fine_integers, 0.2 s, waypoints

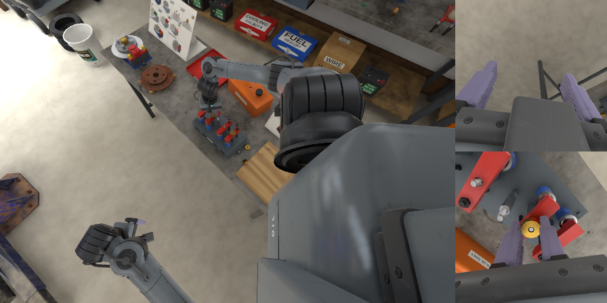R 288 -593 169, -1 0 -100, 97 23 -1, 26. L 463 -7 302, 0 0 -100, 0 -100 0, 94. Base. Head -85 68. Camera 165 -57 1019, 3 -37 -93, -100 -9 0
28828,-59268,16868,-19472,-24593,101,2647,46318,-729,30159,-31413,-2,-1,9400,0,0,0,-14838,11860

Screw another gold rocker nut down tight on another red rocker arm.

28555,-59231,17463,-19550,-24550,146,3752,46306,-753,30165,-31415,-1,1,9400,-15,-12,1,-14834,11860
